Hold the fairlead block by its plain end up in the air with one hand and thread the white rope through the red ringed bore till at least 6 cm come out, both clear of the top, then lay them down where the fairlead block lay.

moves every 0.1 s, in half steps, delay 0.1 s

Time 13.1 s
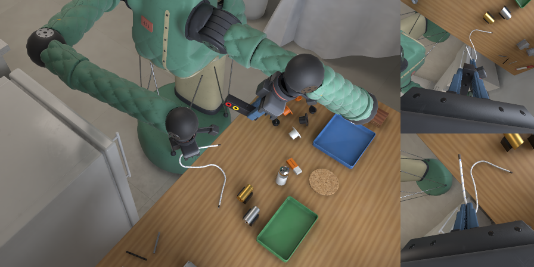C557 R495783420507598520531517406003e387730483 L538729417456589514470500405023e632772458

R514432526514566490500
R514436526514564488500
R516436528512564486500
R518436530508566484500
R520438532506566484500e464462528
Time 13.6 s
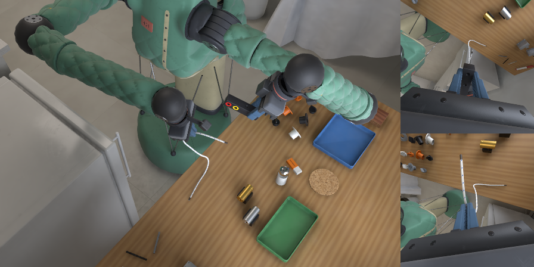C557 R500763427532593519468530410003e377720490 L538729417456589514470500405023e632772458

R522440532506564482500e468454532
R524440536504566482500e470446538
R524444538500566482500e474436546
R528444542496566482500
R530446544496564482500
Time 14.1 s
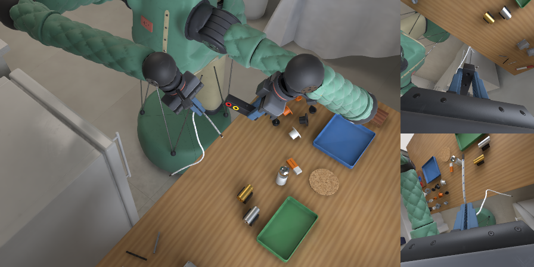C557 R506749435550586498430540440003e369706500 L538729417456589514470500405023e632772458

R534448548494564484500e520392568
R538454550492560486500e532406560
R544456552490556488500e544422546
R554456554490554490500e560430536
R558458546492542492500e572442526
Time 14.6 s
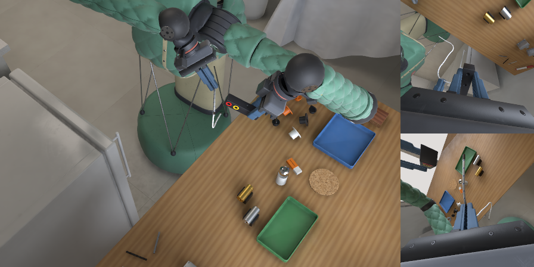C557 R517735448550577459414549487003e376674521 L538729418456589514470500405023e632772458

R562460536496526496500
R556464522498512498500
R546468508
R530478502
R518484500
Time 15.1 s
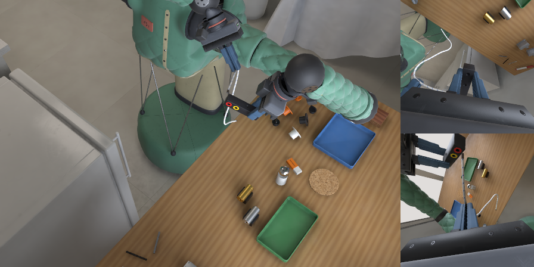C557 R531727454544574449414551501003e389665525 L539729418456589514470500405023e632772458

R508490502
hold
hold
R500498504
hold
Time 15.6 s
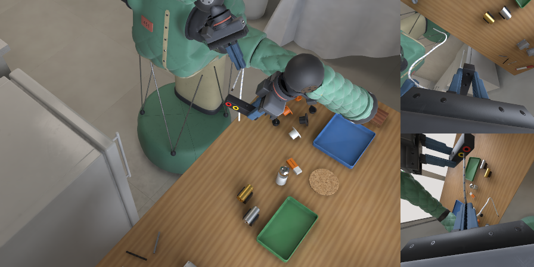C557 R534725454544574449414551500003e392665525 L538729418456589514470500405023e632772458

hold
hold
hold
R500496504
hold
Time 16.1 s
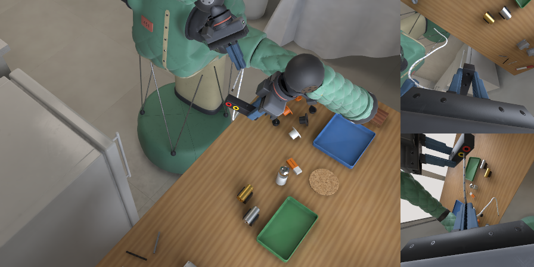C557 R534725454544574449414551500003e392665525 L538729418456589514470500405023e632772458

hold
hold
hold
hold
hold
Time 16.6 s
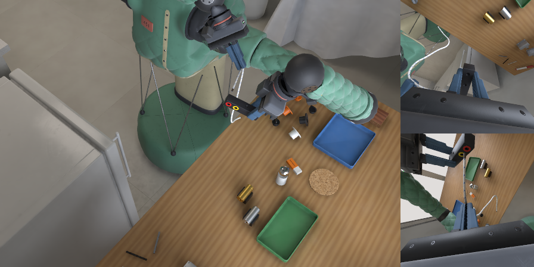C557 R534725454544574449414551500003e392665525 L538729418456589514470500405023e632772458

hold
hold
hold
hold
hold
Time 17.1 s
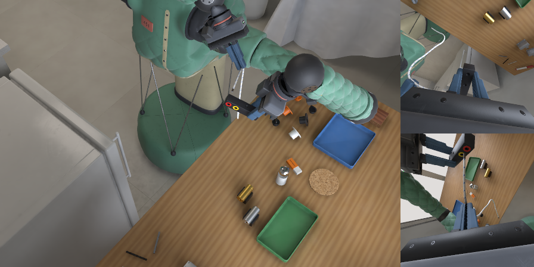C557 R534725454544574449414551500003e392665525 L538729418456589514470500405023e632772458

hold
hold
hold
hold
hold
